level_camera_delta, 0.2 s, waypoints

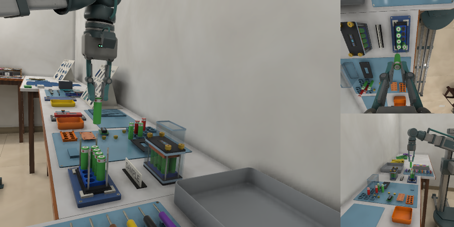R -166 77 558, 0 100 0, -87 1 -49, 17. Base. Camera 1086, 2 19 98, 100 -9 0

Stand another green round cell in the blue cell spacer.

R494529454499500500494 B500500500
